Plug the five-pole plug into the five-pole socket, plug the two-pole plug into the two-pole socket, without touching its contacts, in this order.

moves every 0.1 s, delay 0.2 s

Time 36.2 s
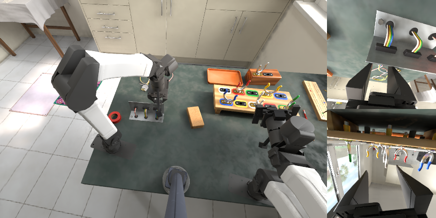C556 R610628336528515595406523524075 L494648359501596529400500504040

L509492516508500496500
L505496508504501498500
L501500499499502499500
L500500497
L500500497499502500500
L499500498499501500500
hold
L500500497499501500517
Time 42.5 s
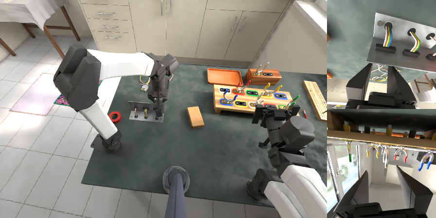C556 R610628336528515595406523524075 L493648357499597525400497507040

L455493383446502518500
L456494384447492518500
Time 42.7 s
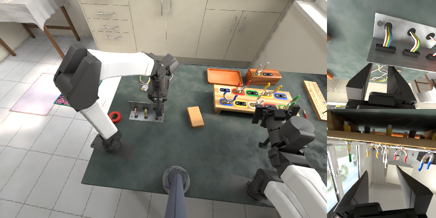C556 R610628336528515595406523524075 L493648357498597524400496508040

L456494383446501518500
L457494383445512517500
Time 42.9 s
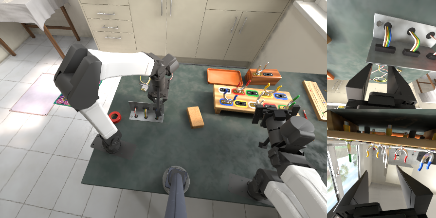C556 R610628336528515595406523524075 L493648357499597524400496509040

L456494383446504517500
L456494384447493517500
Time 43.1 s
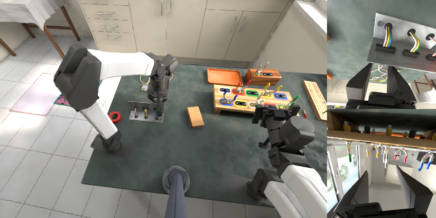C556 R610628336528515595406523524075 L493648357498597524400496507040

L457494383446499517500
L457494383445508517500
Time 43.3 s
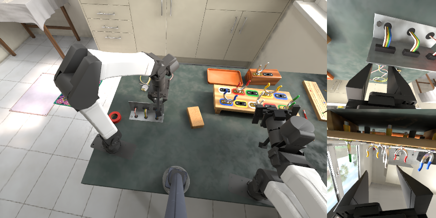C556 R610628336528515595406523524075 L493648357498597524400496509040

L456494383446504517500
L457494384447496517500
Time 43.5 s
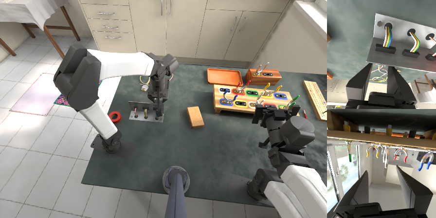C556 R610628336528515595406523524075 L493648357498597524400496507040

L459497389450498516500
L462499396453502515500
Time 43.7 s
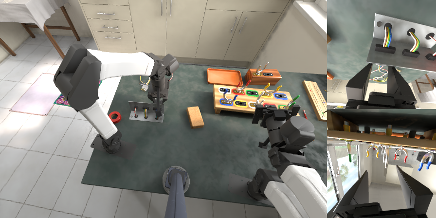C556 R610628336527515595406523524075 L493648357498597524400496508040

L468502409459503512500
L474504424466503510500
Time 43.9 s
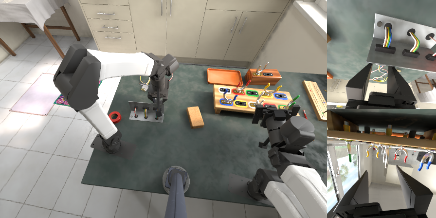C556 R610628336528515595406523524075 L493648357498597525400496507040

L480505438472502508500
L485505454479502506500
L491503469486501503500
L496502484493501501500
L501500494497500499500
L505497503501499498500
L508493512505499496500
L511491518508498495500
L508494509504499497500
L503498498500500499500
L502499496499500499500
L501499497
hold
hold
L502499497499500499517
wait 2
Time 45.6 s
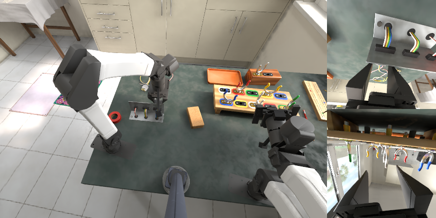C556 R610628336528515595406523524075 L494647358500596527400498507040

hold
hold
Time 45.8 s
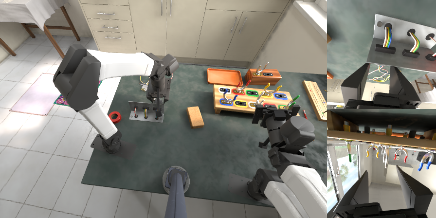C556 R610628336528515595406523524075 L494647358501596526400499507057

hold
L501490501500499499500
L501482505
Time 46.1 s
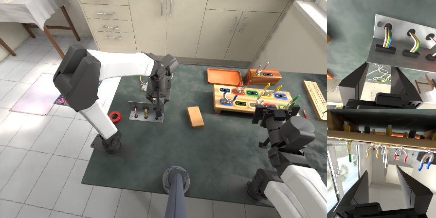C556 R610628336528515595406523524075 L494647358501596526400499507057

L500480511498502498500
L495484517496505499474
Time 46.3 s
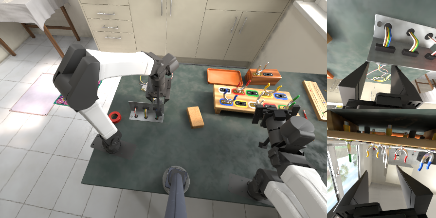C556 R610628336528515595406523524075 L494646358500596526400498506057

L486495525494509500500
L478506532493512501500
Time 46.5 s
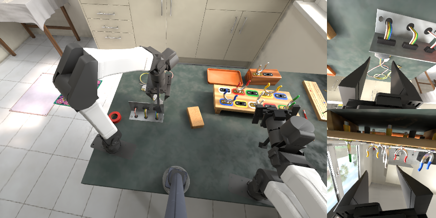C556 R610628336528515595406523524075 L494642361502597525400500508057

L475515535493512501500
L479519533493512500500
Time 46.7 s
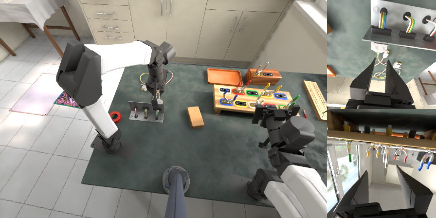C556 R610628336528515595406523524075 L491641366503598521401500515031

L488521521494510500500
L497521508496507500500
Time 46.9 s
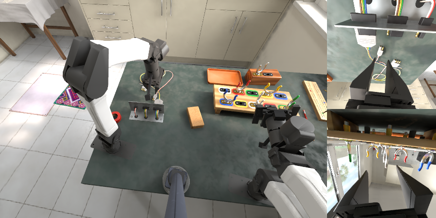C556 R610628336528515595406523524075 L486644373504599516403500523031

L505517503
L510513503500501500500
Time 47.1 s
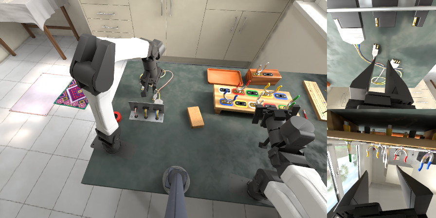C556 R610628336528515595406523524075 L484648376504599511404501529031

L512509502
L511506501
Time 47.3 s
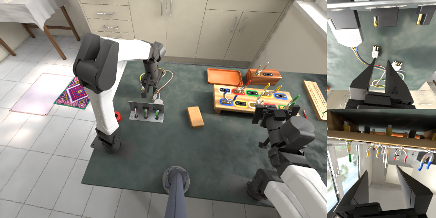C556 R610628336528515595406523524075 L485651377505599511405501530031

L508503501
L505502501
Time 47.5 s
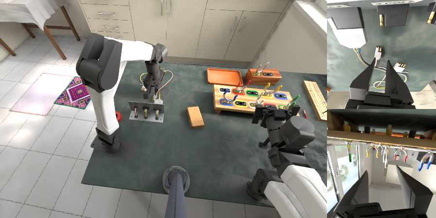C556 R610628336528515595406523524075 L487653377504599511405501531031

hold
hold
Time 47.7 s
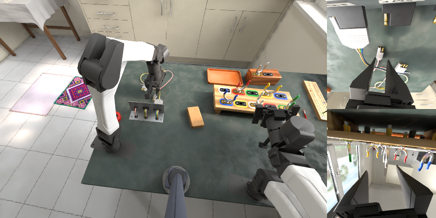C556 R610628336528515595406523524075 L488653377504599511405501531031

hold
L504504498
L504507495499499499500
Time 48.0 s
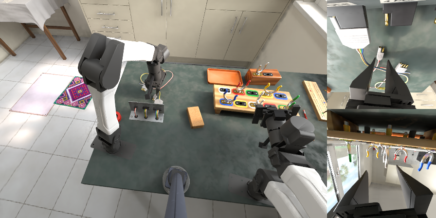C556 R610628336528515595406523524075 L488653377504599511405501531031

L504510495
L502510496
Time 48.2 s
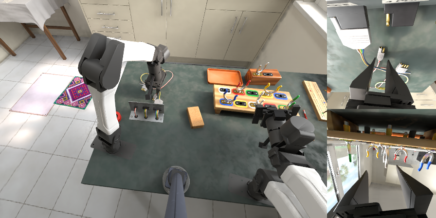C556 R610628336528515595406523524075 L489654376505599511405501531031

L502510497
L502509499
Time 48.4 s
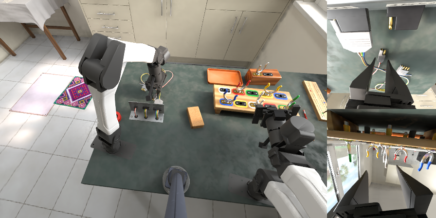C556 R610628336528515595406523524075 L489656376505599510405501530031

hold
hold
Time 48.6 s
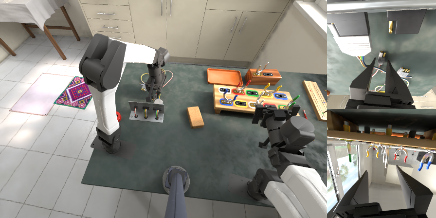C556 R610628336528515595406523524075 L489657375504599509405501530031

L503504501501500499469
hold
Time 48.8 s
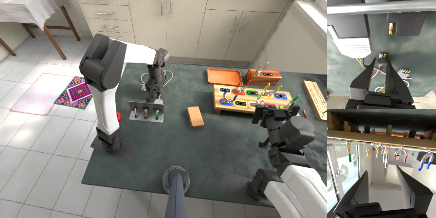C556 R610628336528515595406523524075 L489657375504599509405501530031

hold
hold
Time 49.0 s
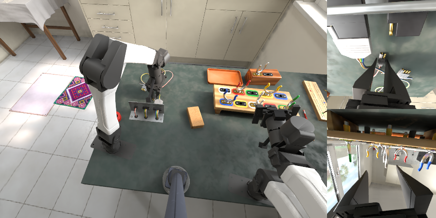C556 R610628336528515595406523524075 L489658375504599510405501530016

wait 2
L501494503501499499500
L497485503501497498500
L488478498501494499500
